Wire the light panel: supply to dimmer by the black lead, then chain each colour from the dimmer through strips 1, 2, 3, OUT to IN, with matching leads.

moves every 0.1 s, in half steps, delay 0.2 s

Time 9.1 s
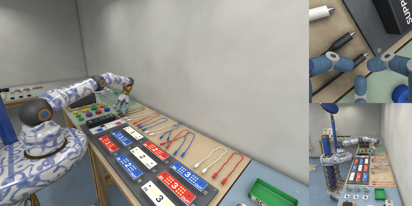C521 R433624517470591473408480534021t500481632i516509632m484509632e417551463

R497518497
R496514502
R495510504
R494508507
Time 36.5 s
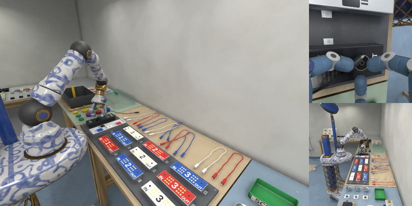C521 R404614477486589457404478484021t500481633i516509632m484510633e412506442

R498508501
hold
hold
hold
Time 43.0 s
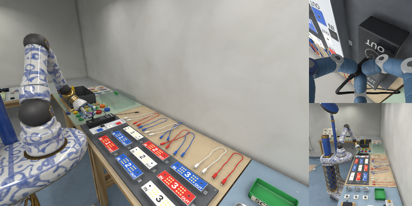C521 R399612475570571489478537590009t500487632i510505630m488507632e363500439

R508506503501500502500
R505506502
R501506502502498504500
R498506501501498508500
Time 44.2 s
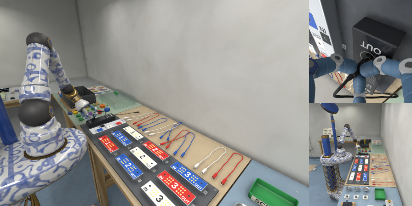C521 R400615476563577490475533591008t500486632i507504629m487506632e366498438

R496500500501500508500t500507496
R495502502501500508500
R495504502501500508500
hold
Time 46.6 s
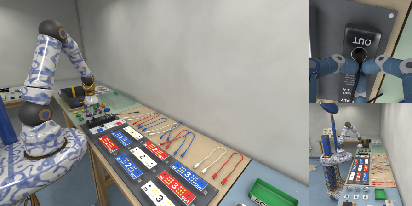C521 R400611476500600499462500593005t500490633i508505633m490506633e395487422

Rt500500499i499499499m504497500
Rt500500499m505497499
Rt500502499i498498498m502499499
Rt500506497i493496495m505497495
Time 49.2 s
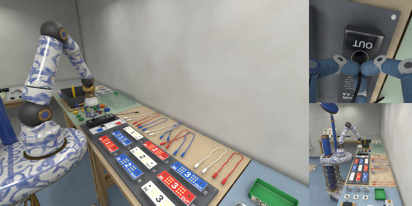C521 R400614475500600500462500592004t500490629i508504629m491505629e395488425

R500500500t500494502i506504502m494503502
R500492500t500499500i501501500m499500500
R500488500t500503499
R494474501t500505499i496498498m504498498
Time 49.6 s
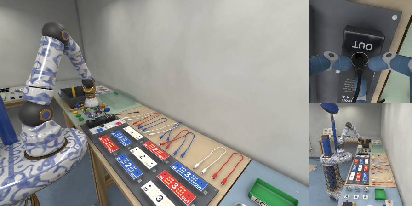C521 R400615475500600499462501592028t500478633i519511633m481511633e396488425

R486458502t500502500i498499500m502499500
R471442504t500501499i497498498m503498498
R465436505t500499500i501500500m499500500
R469442503i500500501m500500501
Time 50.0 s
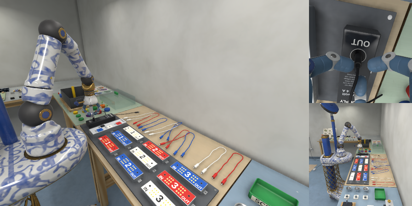C521 R398608476500600500462500593021t500482632i516510632m484509632e393485419

R477454504t500500501
R488474503i500500501
hold
hold
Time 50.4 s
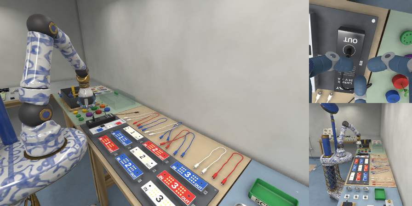C521 R392597477500600500462500593022t500481632i516509633m484509633e390483414

hold
R516500510502516499500
R535498524502534495500
R557498538503554492500
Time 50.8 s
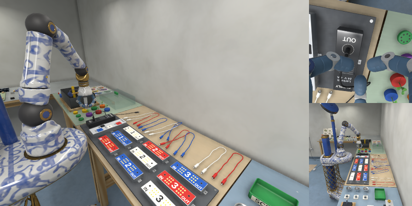C521 R392596477500600500463500593021t500481633i516509633m484509633e390483414

R570498548506568489500
R579496554509580487500
R583496557511584486500
R586496560514586487500
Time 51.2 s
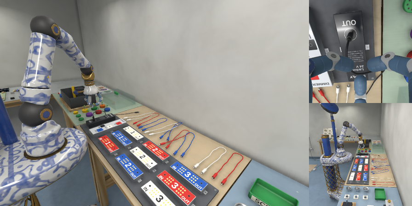C521 R404596485506600502504498600021t500481633i516509633m484509633e392486420

R589496561516588486500
R589496561518588487500
R586498560521586488500
R587502562526586488500
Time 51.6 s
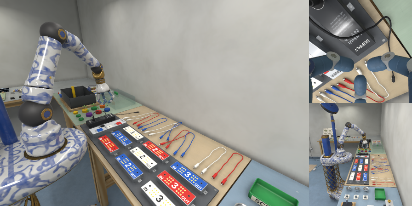C521 R423595498517598504561486578021t500481633i516509633m484509633e393491430

R587508562528586489500
R584524559528584489500
R580540556531582490500
R578548557533582491500
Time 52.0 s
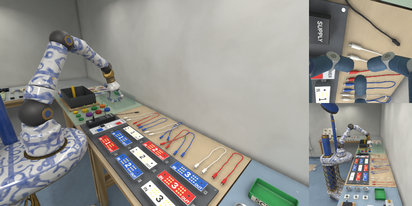C521 R443596512528596508594471518021t500481633i516509633m484509633e394500441

R578550557536582493500
R578552557539582494500
R573556555539578494500
R556568541531558495500
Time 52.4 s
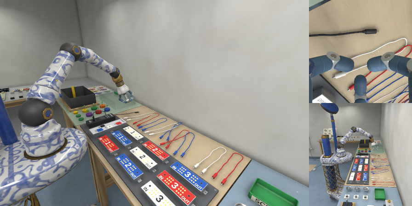C521 R457605522537592510588469463021t500481633i516509633m484509633e395515455

R534576526520536495500
R516568510512516497500
R503550503505504498500
R500526500502500499500
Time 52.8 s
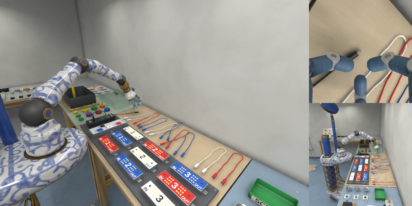C521 R468619529544589512566476429021t500481633i516509633m484509633e397529463

hold
R500500500
hold
hold
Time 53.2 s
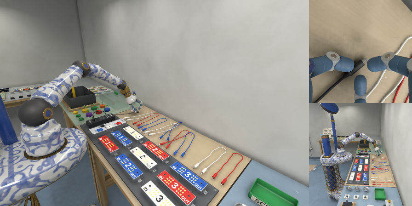C521 R468624530545589513566477428021t500481633i516509633m484509633e397531463

R497504499
R497508497499500498500
R494510496
R496510495
R496510495
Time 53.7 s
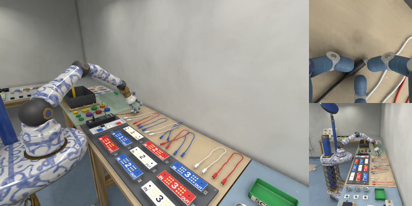C521 R467625529545588513566476429021t500481633i516509633m484509633e396531464

R498510496
R499510498
R500512500
R500512500
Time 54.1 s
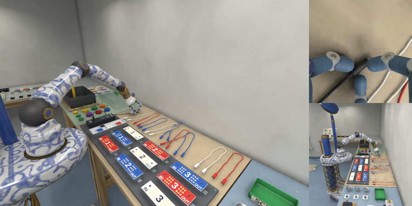C521 R467627529545588512566476429021t500481633i516509633m484509633e396532464

R500500500
hold
Rm499500501
Rm499500500
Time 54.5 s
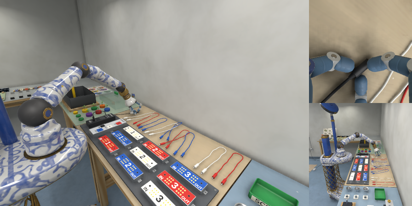C521 R467628529545588512566476429021t500482632i516509633m485509632e396533464

hold
Rm498500500
hold
R500504500t500499500
R500512500m499500501
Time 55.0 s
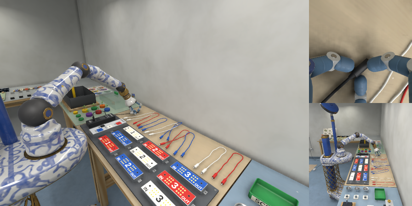C521 R467628529545588512566476429021t500482632i516509633m484509632e396533464

R500514500
R500512500500500500500
Rt500498502m498500502
hold
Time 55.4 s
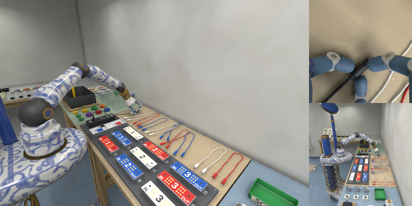C521 R467628529545588513566476429021t500482631i517510632m485510631e396533464

Rt500499502
R502514499t500503501i496498500m502498501
hold
R502516499t500503501m503497501
Rt500503501m498500501
R499518498t500503501m498500501
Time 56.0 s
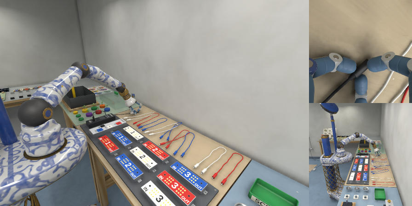C521 R467628529546588513566476429016t500486632i516509632m487509632e396533464

Rt500499500i499500500m499499500
Rt500500499i496498499m503497499
Rt500503497i493496496m506495496
Rt500505497i490495495m507494495
Ri492495496
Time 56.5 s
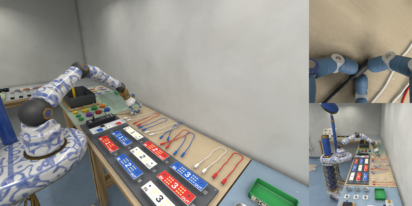C521 R467628529546588513566476429015t500487631i517509631m488509631e396533464

Ri496498500
R502516499i500500503m506492495
Ri502501504
hold
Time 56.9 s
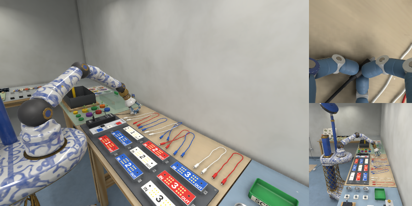C521 R466628529545588513566477428008t500489631i509505626m489509631e396533464

hold
R502506499t500504497i503502505m506491495
R502496499i504502506m505491495
R503484501i504503506
R500474500m505491495
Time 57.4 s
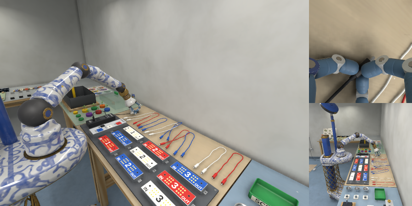C521 R466628529545588512566476429009t500488631i510505627m489508631e396533464

R500468500t500503498i502502503m503494497
R500470500
R500480500i501500501
hold
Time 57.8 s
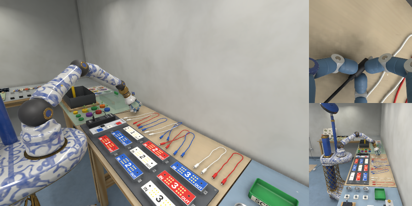C521 R467622529545588513566476429012t500487632i513508632m488507632e395529463

hold
hold
R498480490502502510500
R495456478505506520500
R493428464509512533500i500499499
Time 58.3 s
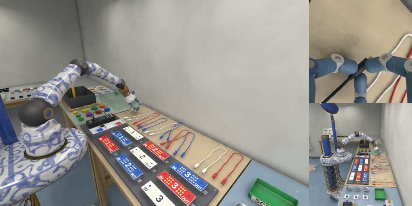C521 R466621529545588513566477429012t500487632i514508633m488507632e396527462

R488414455508514542500
R479410439508518551500i499499499m505495496
R467420423508520556500t500505497m506495495
R453434411507520558500i498499499
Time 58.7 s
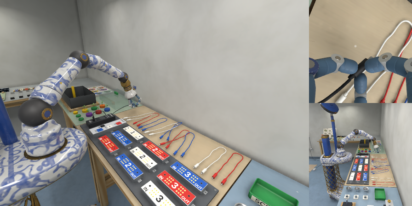C521 R464607521524596515563497422012t500487632i514507632m488507632e405512450

R446450404504518557500
R442460401501518556500m505494495
R441466399497520556500i500500501
R439476398495518557500
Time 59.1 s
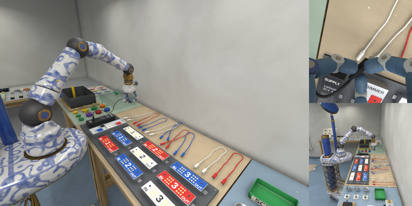C521 R453595502488597519547522415011t500487632i512506631m488507632e411499434

R437490399494518560500
R434504398494516560500
R432518403492514556500
R428536409491510544500
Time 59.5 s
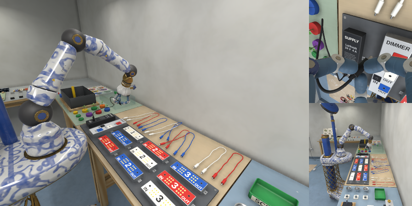C521 R439591481454586521523534409011t500487632i513507632m488507632e415494424

R431554419492508532500
R441566437
R458572455
R477562478
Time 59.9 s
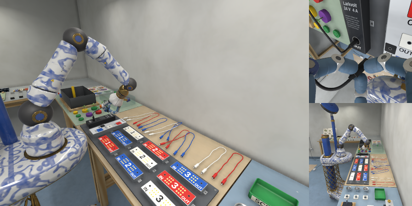C521 R423601462433571522507535406011t500487632i513507632m488507632e420495422

R491548491
R499524498
R500508500t500503498i502501501m503495497
hold
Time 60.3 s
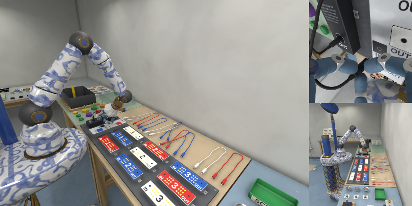C521 R420611459432571521507534406011t500487632i513507632m488507632e423499425

hold
Rm504495496
hold
hold
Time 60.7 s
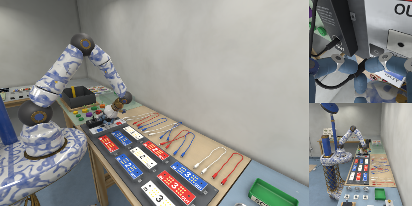C521 R420611459433571521507534406013t500487632i514507632m488507632e423499425

hold
Ri499500500
hold
R500500500
R500506500503502501500
R498516501506502499500
R496518500
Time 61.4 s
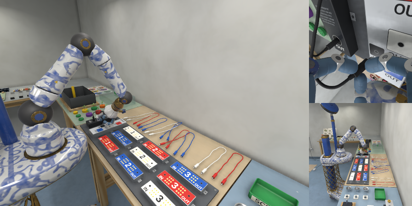C521 R420612459433571522507535407012t500487632i514508632m488507632e424499425

R496514500
R495510498
R494508496
R492506497
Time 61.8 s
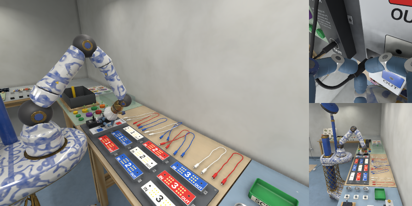C521 R419615459433570523506537407012t500487632i513507632m488507632e425500425

R492508497499500498500i501500500m505495496
R495508498498500496500t500504497
R497508499498500495500t500505497m506495495
R498508501497500488500m506494495
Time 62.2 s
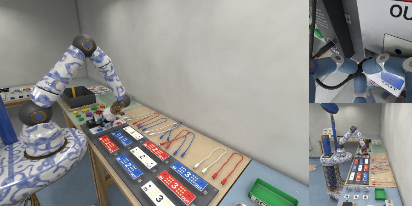C521 R418616459435572523507536407010t500487632i511504629m488507632e424500425

R500510500494500483500i503503503
R502508499494500487500
hold
hold
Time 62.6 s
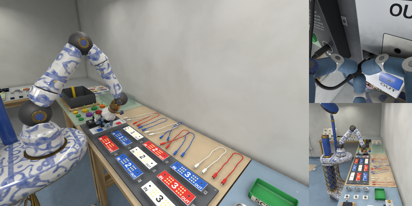C521 R418617459442579521511533406010t500487632i511505630m487506632e420497425

R505504498498502496500t500506496i503502503m508495494
R508504499498502495500t499507495i501501502m509494493
R510506498498500495500
R511506500498500496500
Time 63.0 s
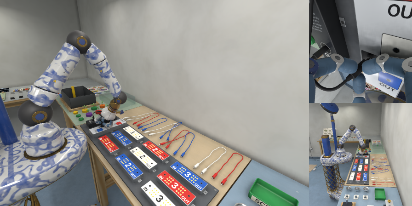C521 R419617459444580520511531406010t500487632i511505631m487505631e419496425

R506508499498500496500
hold
R500510500
R500510500
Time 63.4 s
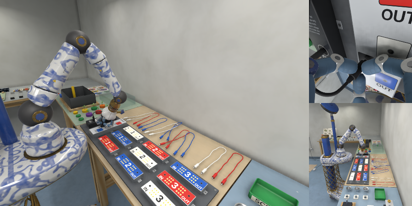C521 R420617459445581520512531406009t500487632i510505630m487506631e419496425

hold
Rt499507496i504502502
hold
hold
R500506500t500503498i502501501m505497497
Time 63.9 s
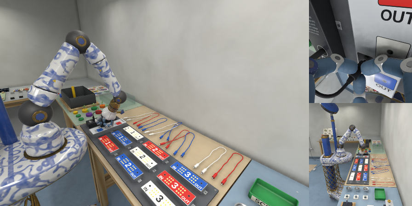C521 R420617459446582520512530405009t500487631i509504630m487506631e419496425

R500500500499500498500t500499500i500500501m501500500
R498490501491498480500i501501500m499500500
R496480500481498458500t500498500i502501500m498501500
R489476500479498444500t500498500i503501500m498501500
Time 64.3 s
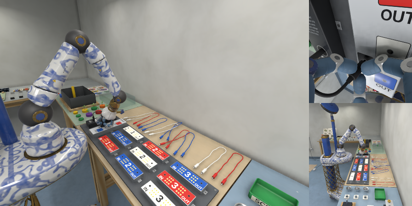C521 R420617459450585517514527405011t500485632i510505630m487506631e415494424

R489478500480498441500t500497500i503502500m497501500
R490486502482500445500t500497500m498501500
R491492504485500452500t500503501i500501503m502500501
R493496503490500469500t500505501i498500503m504500501
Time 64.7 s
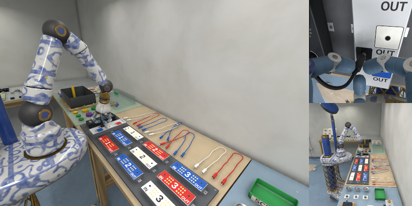C521 R419613458486599504521507403017t500482632i513506630m484507631e396486420

Rm504499501
Rt500505500i496498500m504498500
Rt500505500i495497500m504498500
Rt500499500m504498500
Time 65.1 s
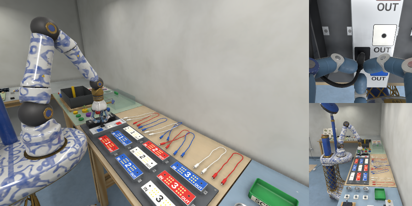C521 R419612459500600500521500402010t500488633i511506633m488507632e390485419

Rt500498500i499500500m504498500
Rt500503499i496498497m503498498
Rt500506498i495497496m504498497
hold
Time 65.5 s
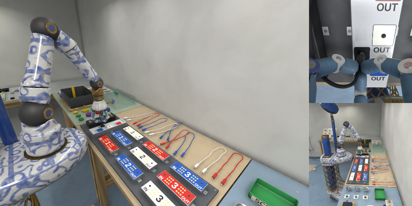C521 R419612459500600500522500402005t500488633i508505633m491505633e390485419

R502502499
R502508499
R502512499
R501520497i495496496m504497497
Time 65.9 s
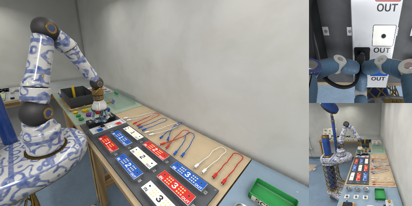C521 R419612459500600500522500402004t500490632i508506633m491506632e390485420

R499526498t500504498i494496495
R499530498i493495495m505496497
R497530499t500505499i492495495m506495497
R497530499t500505499i491494494m507495497
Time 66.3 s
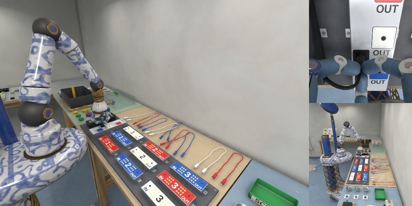C521 R420614459500600501521501402005t500491630i509505632m491507630e390486421

R497532497
R495532498t500506499i490494494m508494497
Ri489493494m509493497
hold
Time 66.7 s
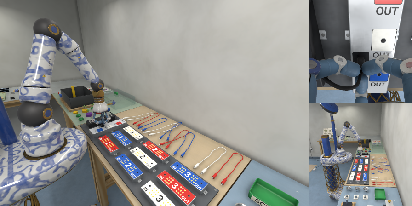C521 R420615459500600501521501402004t500492628i509505631m491506628e391486422

Rt500507500i487493493m510493497
R495528498t500507499
R496524495t500502501i492495496m506495499
R496518495t500494504i501501500m498500503
R496516495t500489505i507505502m492503505
R496512495t500488505i509506502m491505505
R497508497t500487507m489506507
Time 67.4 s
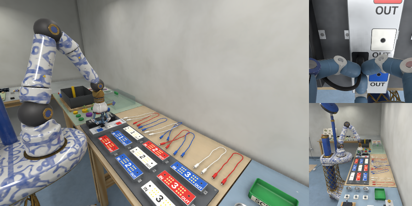C521 R420615459500600501521501402005t500490627i510505630m491505628e391486422

R496506500t500487508i504502501m491506506
R496502502t500487509i501500500m498502501
R496498502t500491508m501499499
R501486502t500497504i497498498m505497497
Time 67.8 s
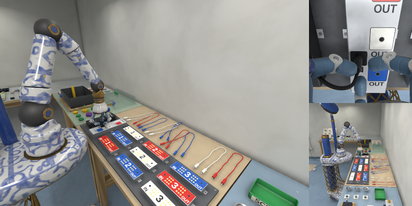C521 R420615458500600501521501402023t500485627i518510633m481511634e391486421

R506470499t500501501i494496496m508495495
R517458494t500508496i491495495m510495494
R525452493t500500501i501501502m499501502
R530446493
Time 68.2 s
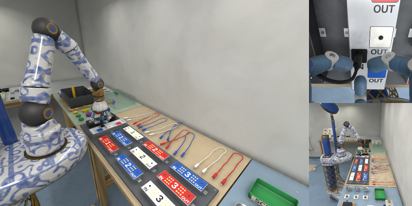C521 R421611458500600500522500402017t500483631i514508630m487508630e390484417

R530442493
R521450493m497501501
R512464497
R503482501
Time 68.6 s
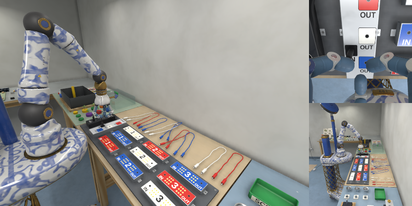C521 R427599456500600500521500402020t500482633i516509633m485509633e390481409

R500494500
hold
hold
R504500509499482503500
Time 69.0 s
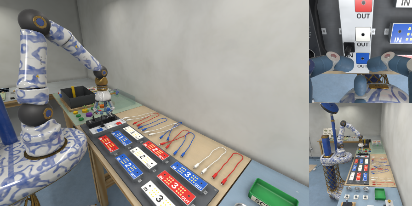C521 R427596456500600500521500402021t500481633i516509633m484509633e390481407

R506500519500462504500
R511498528499442507500
R514496535500428509500
R518496540500416511500
